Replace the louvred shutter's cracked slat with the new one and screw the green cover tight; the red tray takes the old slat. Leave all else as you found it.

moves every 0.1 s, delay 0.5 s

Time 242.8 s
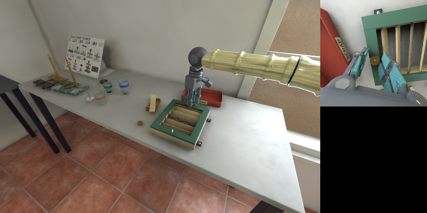C536 R541608410500600500416500445039e627543325

R500500500500553500500
R499500500500553500500
R499499500500553500500
R500499499500552500500
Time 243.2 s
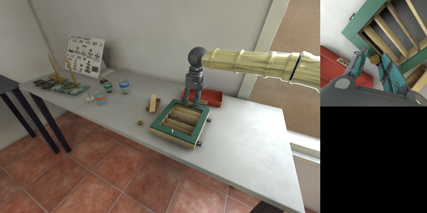C536 R541608410500600500400500508039e625539324

R500499500500552500500
R500500500500553501500
R499500500500553501500
R499499499500552500500
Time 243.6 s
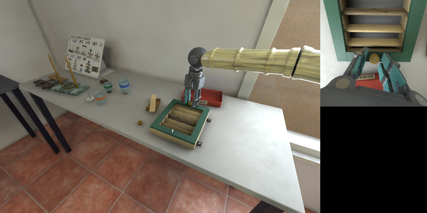C536 R541608410500600500436500577039e623533323

R499499500500552500500
R500500500500553500500
R500500500500553500500
R499500499500553500500
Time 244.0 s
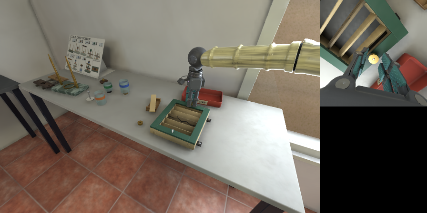C536 R541608410500600500520500598039e620525322

R499499499500554500500
R500499500500555500500
R499500500500556500500
R499500500500555500500
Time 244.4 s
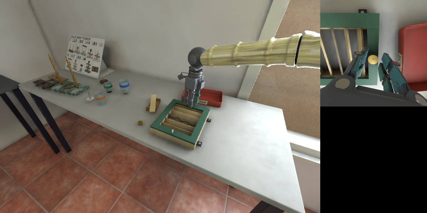C536 R541608410500600500584500554039e615518320

R499499500500555500500
R500499500500555500500e477477494
R500500499500555500500
R499500499500555500500
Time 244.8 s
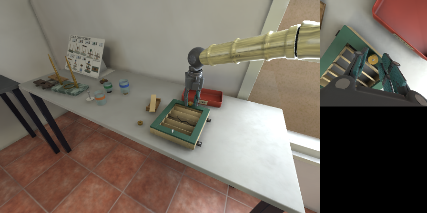C536 R541608410500600500597500476039e609510319

R499500500500556500500
R500500500500555500500
R499500500500555500500e465480494
R500500499500552500500
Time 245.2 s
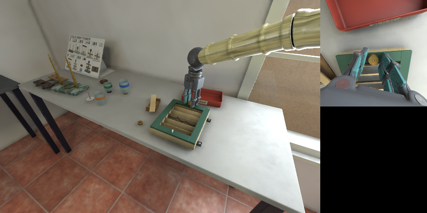C536 R541608410500600500556500417039e602503317

R500499499500542500500
R500499500500529500500
R500500500499515500500
hold
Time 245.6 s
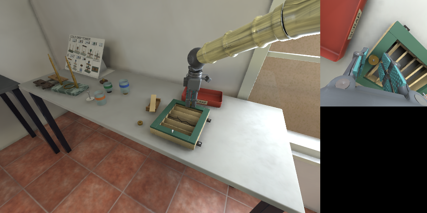C536 R541608410500600500466500406039e586492314

hold
R500500500500500499474
hold
R499500500
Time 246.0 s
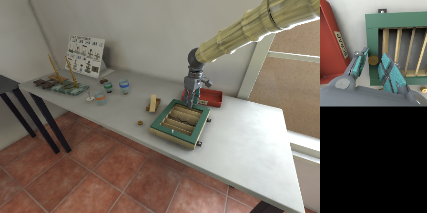C536 R541608410500600500423500436039e578488313

hold
R500500499500499500500
R500500499500491500500
R500499499500479500500
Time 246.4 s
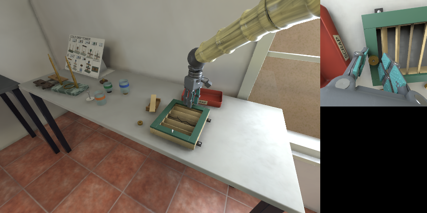C536 R541608410500600500421500439037e577488313

R500499499500465500500
R500499499500452501500
R500499499500445501500
R500499499500444501500
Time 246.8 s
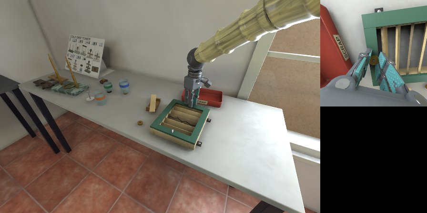C536 R541608410500600500421500439021e577488313

R499499499500444501500e530519505
R499499499500444501500
R499499499500445501500
R500499500500445500500
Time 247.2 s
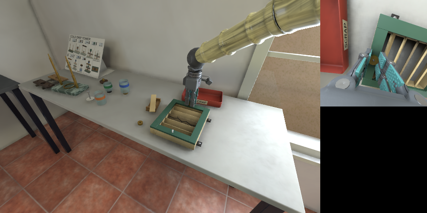C536 R541608410501600500469500405021e590494315

R500499500500444500500
R500498500500444501500
R500498500500444500500
R500498500500445500500
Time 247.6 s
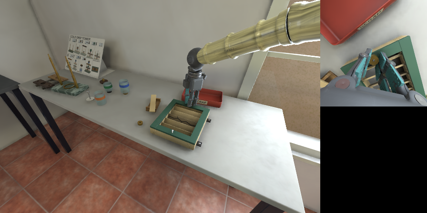C536 R541608409501600500540500408021e599501316

R500498500500446500500
R500498500500446500500
R500498500500447500500
R500498500500447500500
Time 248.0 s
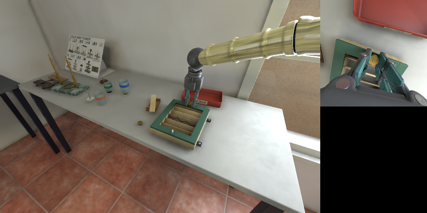C536 R541608409500600500598500479021e611513319

R500498500500447500500
R500498500500448500500
R500498500500448500500
R500498500500447499500
